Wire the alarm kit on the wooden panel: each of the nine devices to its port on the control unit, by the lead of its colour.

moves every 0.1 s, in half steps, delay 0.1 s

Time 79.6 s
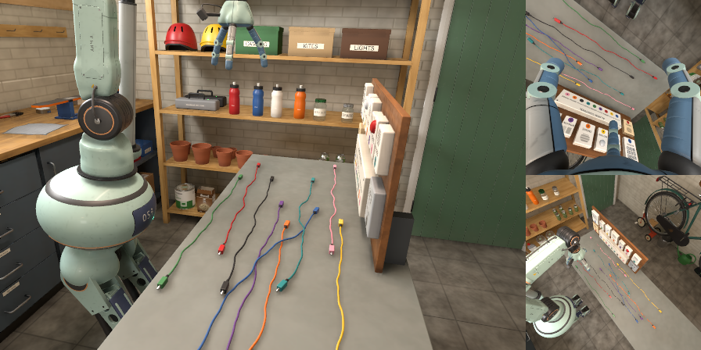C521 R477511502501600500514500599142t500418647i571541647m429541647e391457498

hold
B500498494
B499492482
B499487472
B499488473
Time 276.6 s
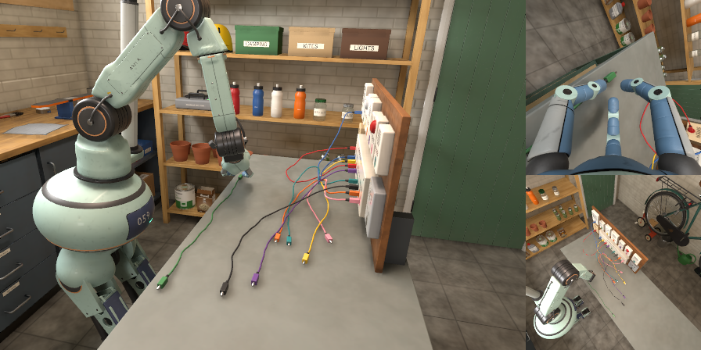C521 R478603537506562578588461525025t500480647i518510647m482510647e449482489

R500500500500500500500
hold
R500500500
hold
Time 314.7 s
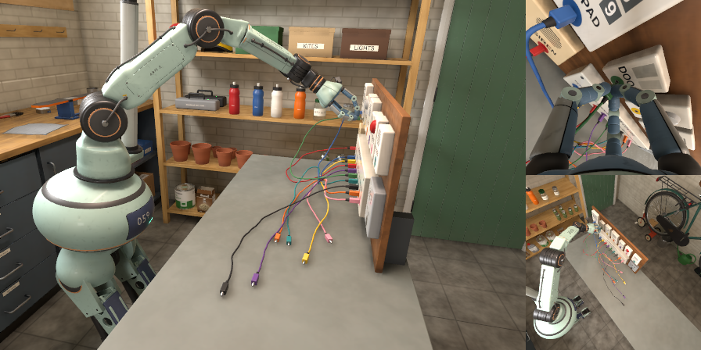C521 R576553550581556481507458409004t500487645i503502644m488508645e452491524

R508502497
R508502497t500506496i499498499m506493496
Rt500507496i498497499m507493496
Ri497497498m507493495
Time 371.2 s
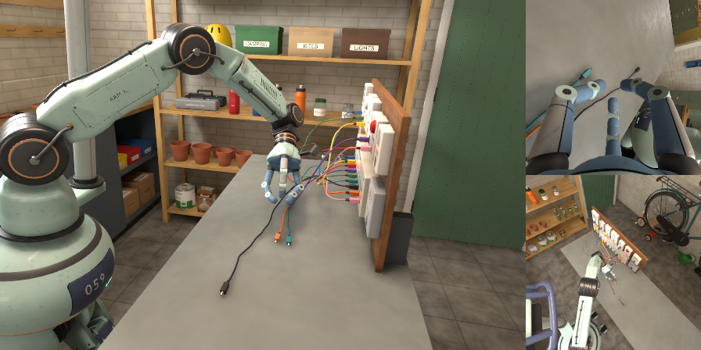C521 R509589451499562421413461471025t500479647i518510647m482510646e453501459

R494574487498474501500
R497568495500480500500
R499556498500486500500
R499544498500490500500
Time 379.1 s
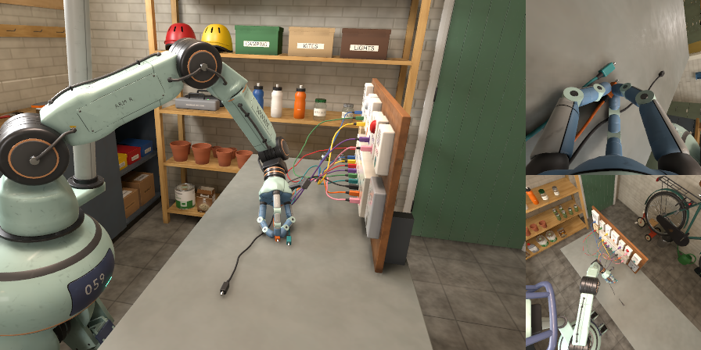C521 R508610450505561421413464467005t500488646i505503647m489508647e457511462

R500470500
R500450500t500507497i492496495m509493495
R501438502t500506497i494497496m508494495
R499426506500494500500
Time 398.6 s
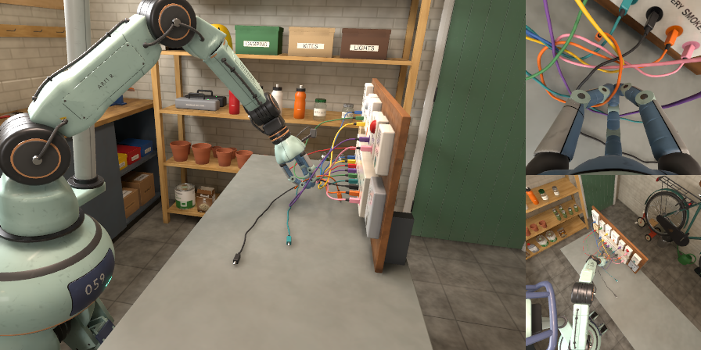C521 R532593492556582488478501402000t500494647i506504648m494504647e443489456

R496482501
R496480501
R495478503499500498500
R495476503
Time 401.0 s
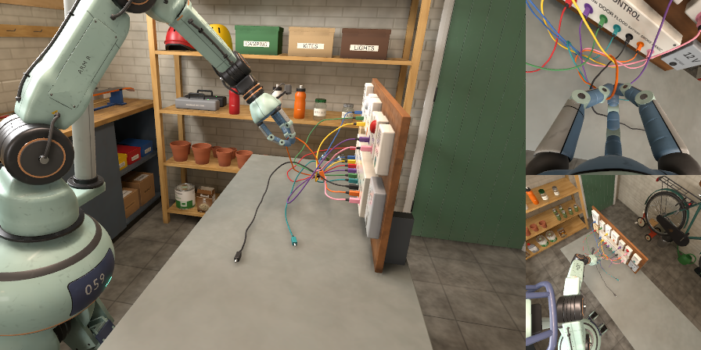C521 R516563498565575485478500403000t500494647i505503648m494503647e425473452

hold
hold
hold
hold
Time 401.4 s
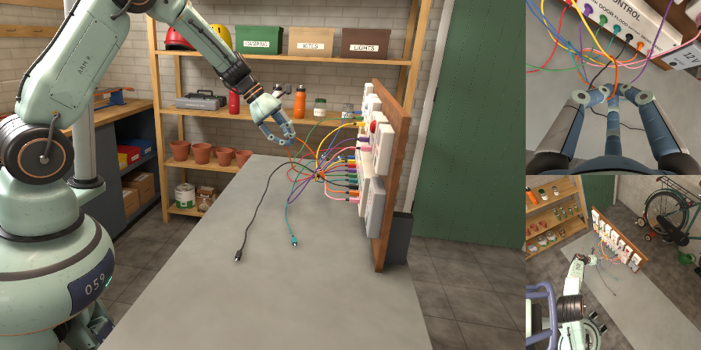C521 R516563498565575485478500403000t500494647i505503648m494503647e425473452

hold
R498494501500502500500
R498486501499506498500
R500482503499508498500
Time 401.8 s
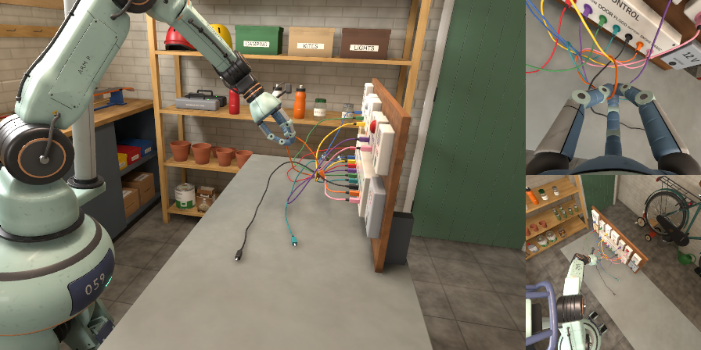C521 R516561498565574483476500403000t500494647i505503648m494503647e425473452

R500480503500510500500
R499478506500512500500
R497476507500514500500
R495474506500516500500
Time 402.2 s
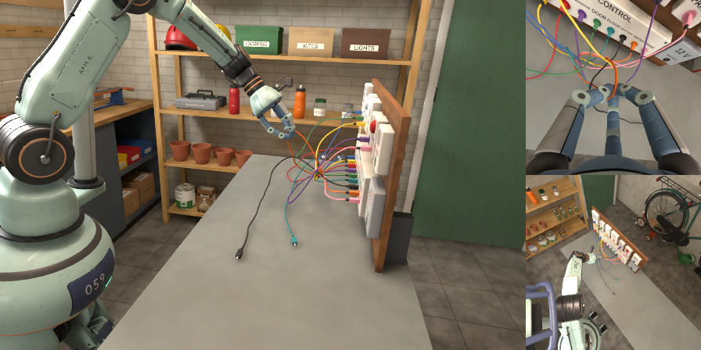C521 R515556499563574478467500406000t500494647i505503648m494503647e425474453

R491472509502518499500
R490472510499520498500
R487476509499520498500
R485480510499516498500
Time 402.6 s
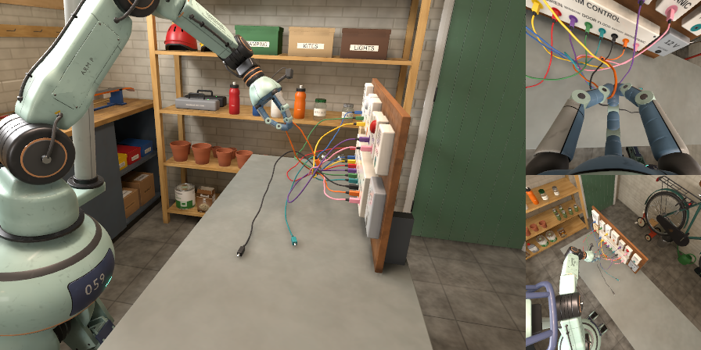C521 R513551501560574469454500411000t500494647i505504648m494503647e425475457

R484484511500512500500
R484488511500512500500
R486492508500510500500
R492494506
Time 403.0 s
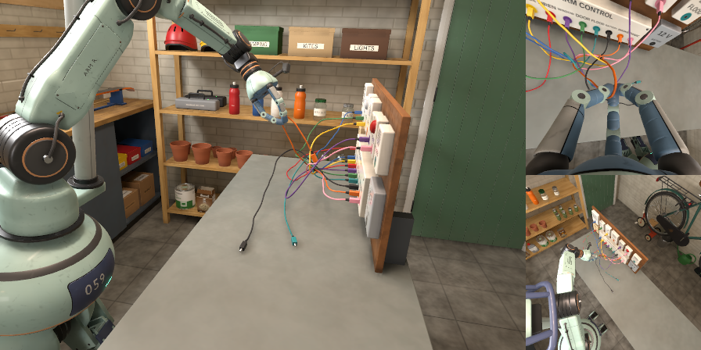C521 R510548503557574464446500416000t500494647i505504648m494503647e425476459

R497498502
hold
hold
hold
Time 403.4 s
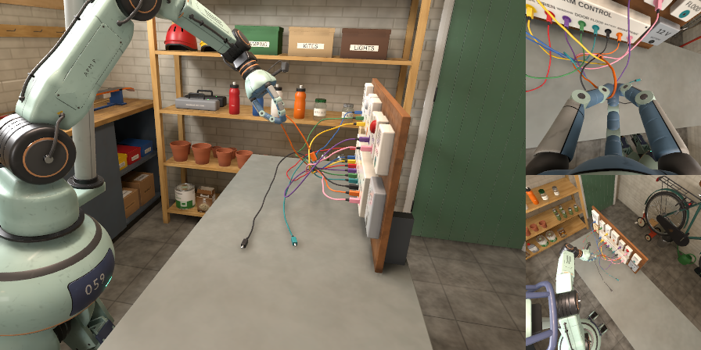C521 R509548503557574464446500416000t500494647i505504648m494503647e424476459

hold
hold
hold
hold
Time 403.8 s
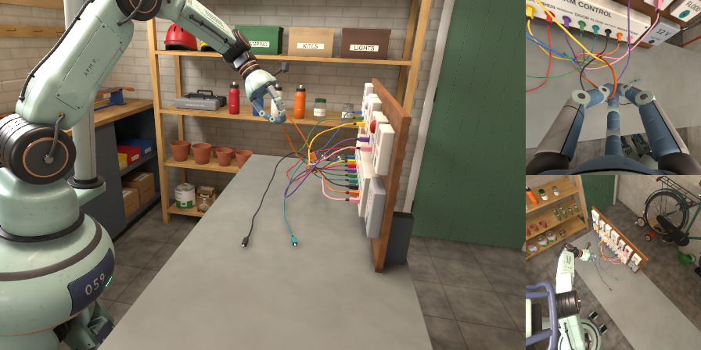C521 R509548503557574464446500416000t500494647i505504648m494503647e424476459

hold
R493500500
R487502502
R482504503
R481506504
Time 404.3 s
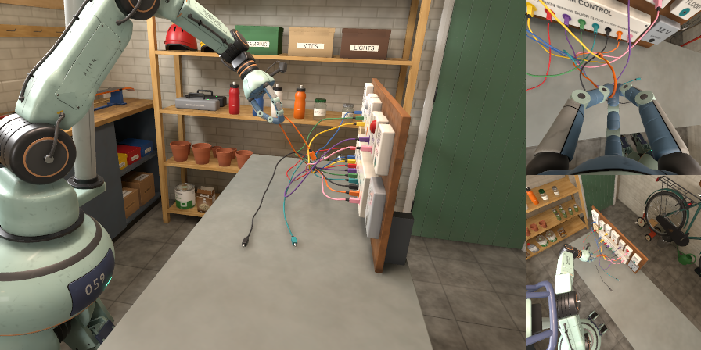C521 R507548503557574464446500416000t500494647i505504648m494503647e423476459

R477508506
R475510506
R473510504
R473512504500504500500
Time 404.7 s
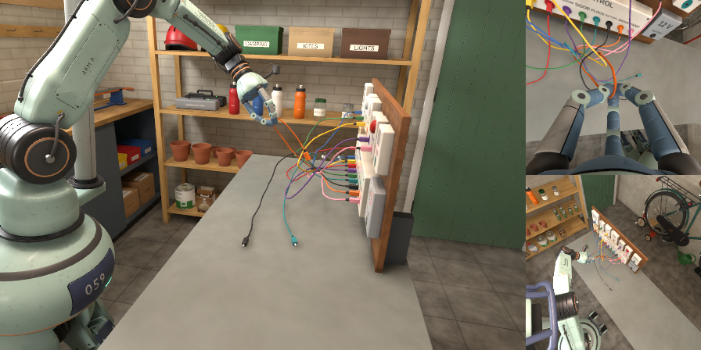C521 R502551505557574464446500416000t500494647i505503648m494503647e421475459

R472514505501512502500
R469516505503520505500
R469520505505526504500
R468522503505530504500
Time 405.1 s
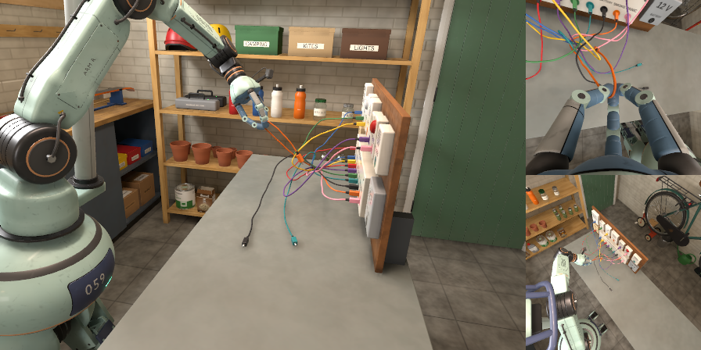C521 R495554505550576458435501424000t500494647i505503648m494503647e421476462

R470526502506534505500
R471526501506534505500
R474526498506534505500
R477526499506534505500
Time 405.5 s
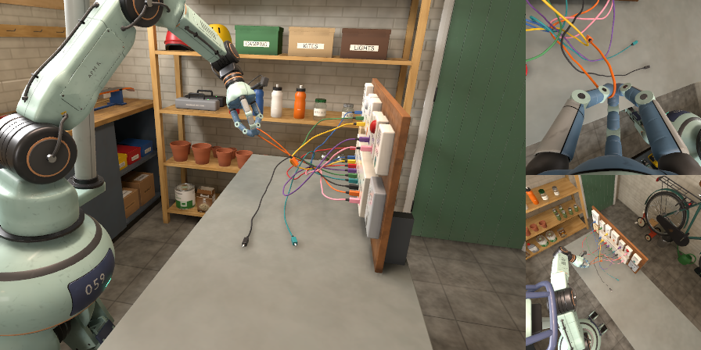C521 R488560505535580451418501443000t500494647i505503648m494503647e424480467

R479526498506530505500
R482524495505526504500t500511494
R485522496505524504500
R488522496505522504500
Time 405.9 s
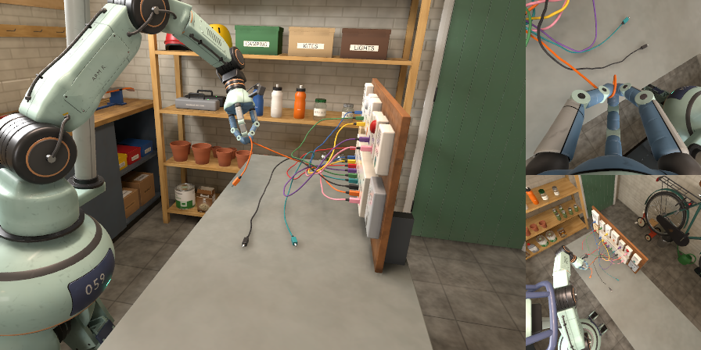C521 R484566505522583449408501462000t500494647i505503648m494503647e427483469

R488520496504516502500
R488518496503514500500
R490514497501512502500
R493512497502508503500
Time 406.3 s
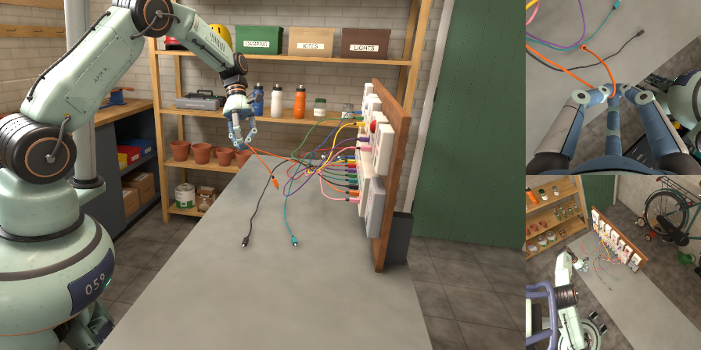C521 R482570504515584448404500472000t500493647i505503648m494503647e428485469

R496508498
hold
hold
hold
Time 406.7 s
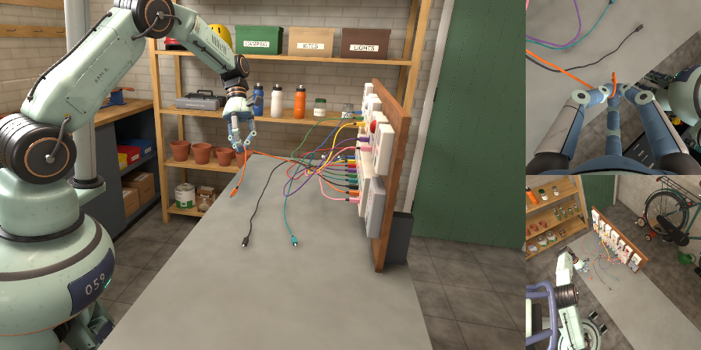C521 R481571504514585449404499474000t500493647i505503648m494503647e428485469

hold
hold
hold
hold
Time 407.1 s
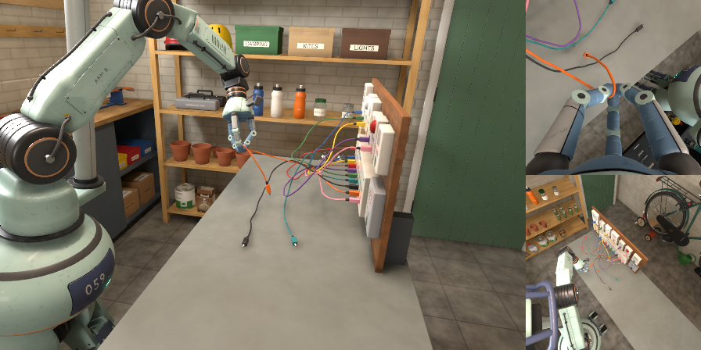C521 R481571504514585449404499474000t500493647i505503648m494503647e428485469

hold
hold
hold
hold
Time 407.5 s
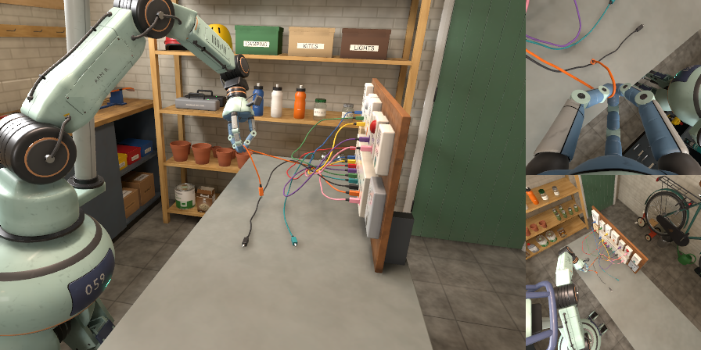C521 R481571504514585449404499474000t500493647i505503648m494503647e428485469

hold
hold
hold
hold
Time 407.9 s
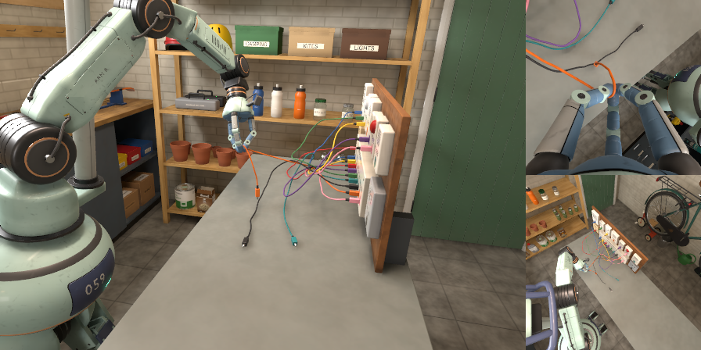C521 R481571504514585449404499474000t500493647i505503648m494503647e428485469

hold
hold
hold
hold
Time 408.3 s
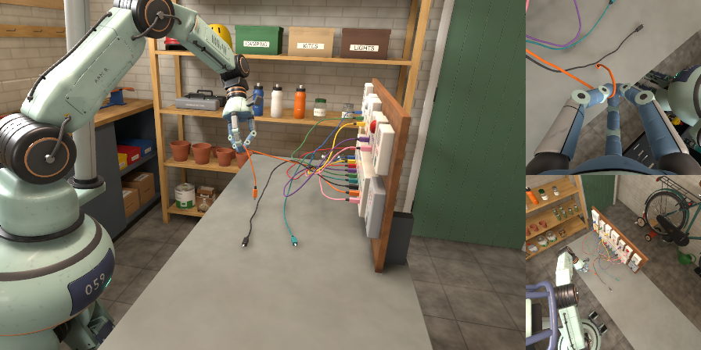C521 R481571504514585449404499474000t500493647i505503648m494503647e428485469

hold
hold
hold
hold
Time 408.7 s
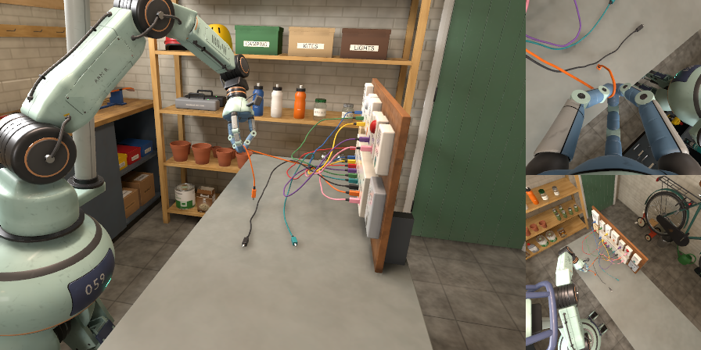C521 R481571504514585449404499474000t500493647i505503648m494503647e428485469

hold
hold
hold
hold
R497504500500506500500
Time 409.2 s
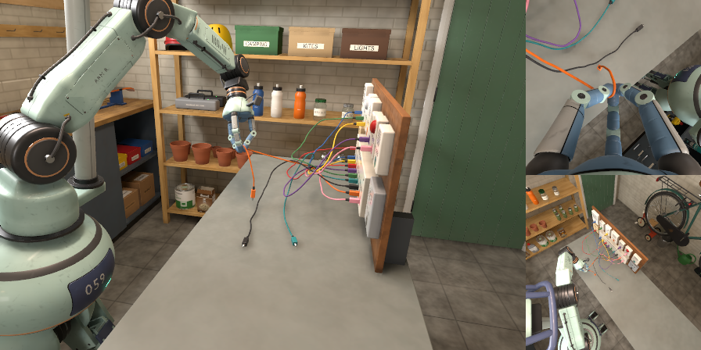C521 R481571504514585449404499474000t500493647i505503648m494503647e428485469

R497510500499512498500
R496514498499518498500
R494516499500524500500
R494518499500528500500
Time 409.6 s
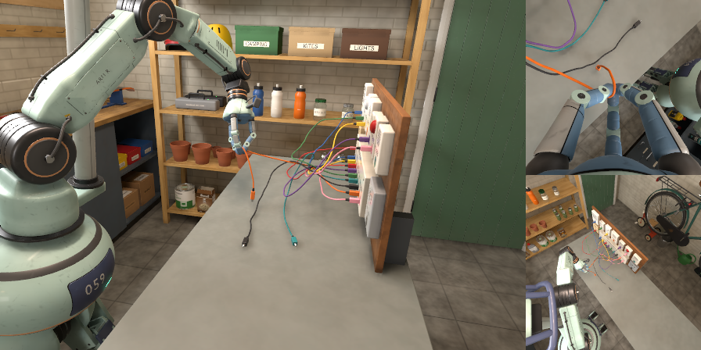C521 R480573503509585447401500484000t500493647i505503648m494503647e430487471

R494520499500530500500
R493518497500528500500
R496516498500522500500
R499514506
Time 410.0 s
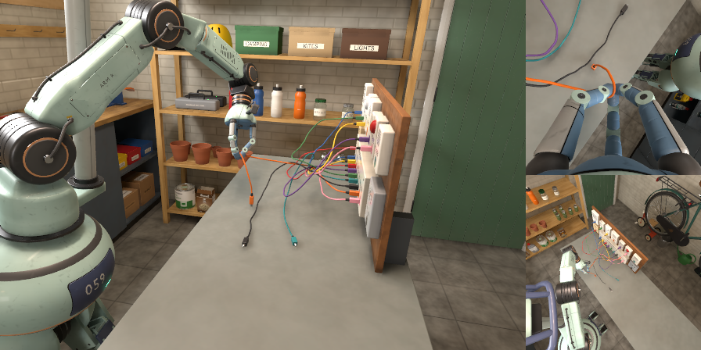C521 R479577503497585447400500505000t500493647i505503648m494503647e434491472

R501512516502502499500
R502512520502498499500
R503514522503496500500
R506516523503494500500
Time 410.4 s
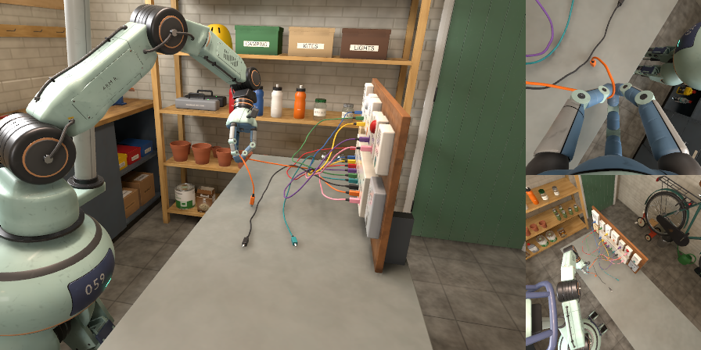C521 R479580506496585448400500507000t500494647i505503648m494503647e435495475

R507520524503494500500
R507524527504494499500
R508528529504492499500
R510530528504492499500
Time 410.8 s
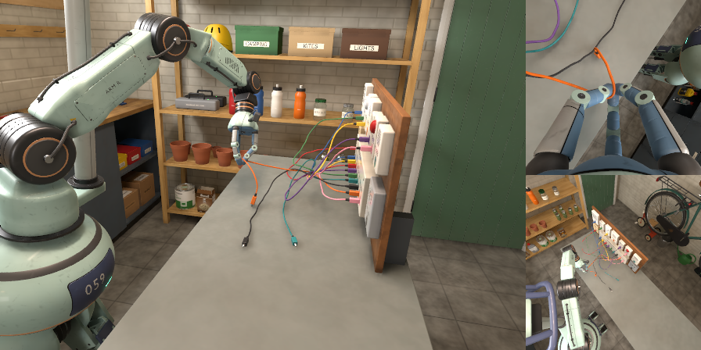C521 R481585512499586450400500503000t500494647i505503648m494503647e436500479

R508534526504492499500
R506532523504492499500
R505532521504492499500
R505530518504494499500
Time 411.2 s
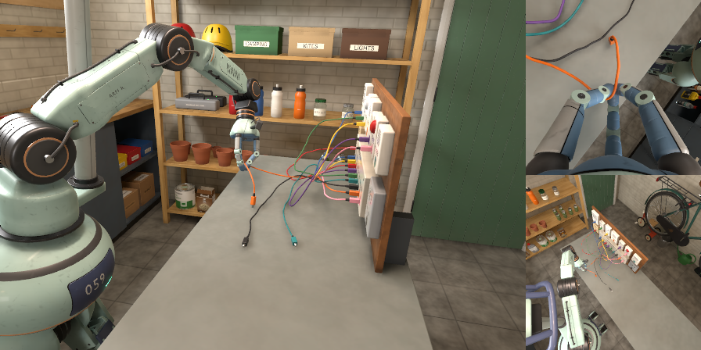C521 R483592518502588452400500496000t500494647i505504648m494503647e437505482

R507528517503494500500
R505524514502496499500
R504522512502496499500
R504518509
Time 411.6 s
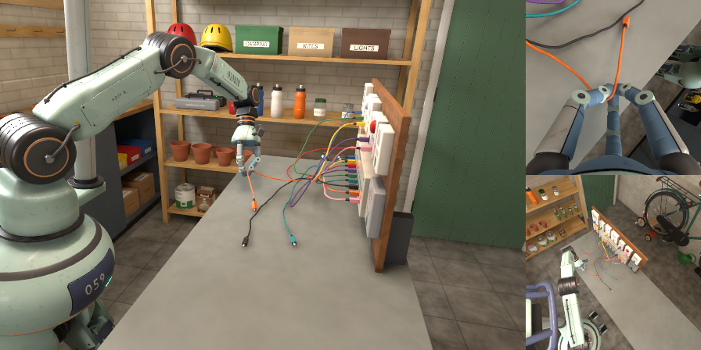C521 R484598521504588454400500493000t500494647i505503648m494503647e437509484

R503518508503498500500
hold
R501502502
hold
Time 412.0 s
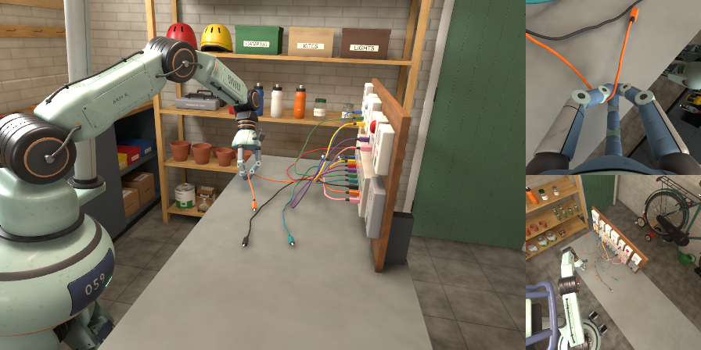C521 R485601523504589455400500491000t500494647i505503648m494503647e438511485

hold
hold
hold
R497504502
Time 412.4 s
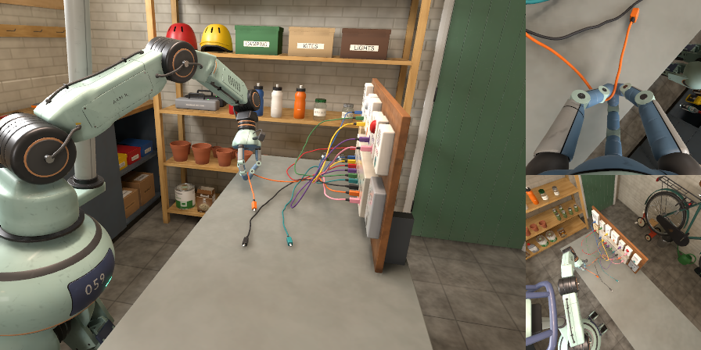C521 R485601523504589455400500491000t500494647i505503648m494503647e438511485

R493510505
R490516507
R489518508500498500500
R487518509
